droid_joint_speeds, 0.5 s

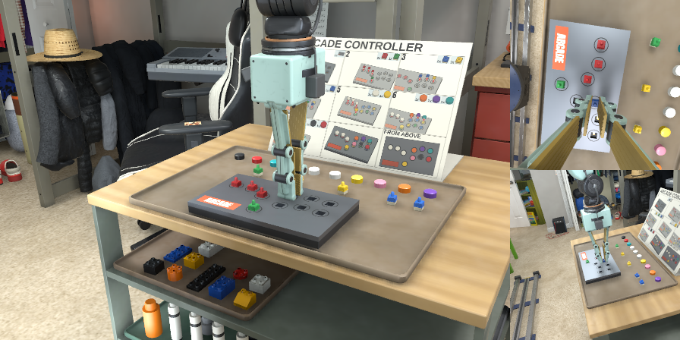R joints -11 51 105 0 24 -79, 777 144 54, 0 0 -100, 100 -1 0, 13. Torso joints 150. Camera 35 -286 418, 77 53 -36, 55 -83 -4

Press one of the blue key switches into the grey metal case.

[0.00, -0.03, 0.01, 0.00, 0.01, 0.00, 0.84, 0.000]
